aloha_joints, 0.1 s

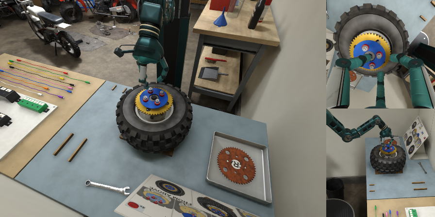R joints -6 29 90 -8 -80 -169, 590 37 253, 1 0 -100, -99 11 -1, 51, tips 0 -35 152, 29 17 152, -29 17 152. Torso joints 835. Base. Camera 1009 177 615, -62 -13 -77, -22 98 1
[-0.102, 0.502, 1.579, -0.138, -1.390, -2.953, 0.34, 0.000, -0.035, 0.152, 0.029, 0.017, 0.152, -0.029, 0.017, 0.152, 0.835, 0.000, 0.000, 0.000]

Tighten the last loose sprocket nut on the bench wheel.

[-0.125, 0.450, 1.737, -0.211, -1.519, -2.863, 0.51, 0.000, -0.046, 0.152, 0.040, 0.023, 0.152, -0.040, 0.023, 0.152, 0.835, 0.000, 0.000, 0.000]
